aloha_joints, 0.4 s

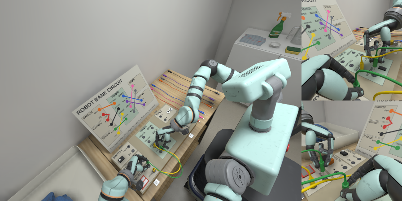R joints 128 20 -83 103 68 -51 139, 390 274 931, -28 62 -73, 91 42 0, 2, tips 12 29 105, 13 49 105, 6 38 55. L joints 142 130 -121 110 -61 88 135, 390 369 931, -35 -54 -76, -83 55 -1, 1, tips 14 -29 104, 14 -48 105, 5 -38 52. Torso joints 103. Base. Camera 221 446 1568, 48 -43 -77, -74 -67 -9
[2.472, 2.274, -2.107, 1.927, -1.072, 1.531, 2.356, 0.01, 0.014, -0.029, 0.104, 0.014, -0.048, 0.105, 0.005, -0.038, 0.052, 2.239, 0.348, -1.453, 1.795, 1.194, -0.884, 2.424, 0.02, 0.012, 0.029, 0.105, 0.013, 0.049, 0.105, 0.006, 0.038, 0.055, 0.103, 0.000, 0.000, 0.000]

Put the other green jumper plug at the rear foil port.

[2.471, 2.273, -2.107, 1.935, -1.069, 1.523, 2.365, 0.00, 0.016, -0.042, 0.100, 0.015, -0.037, 0.101, 0.005, -0.038, 0.052, 2.235, 0.353, -1.453, 1.803, 1.189, -0.885, 2.426, 0.00, 0.013, 0.035, 0.103, 0.014, 0.043, 0.103, 0.006, 0.038, 0.055, 0.103, 0.000, 0.000, 0.000]
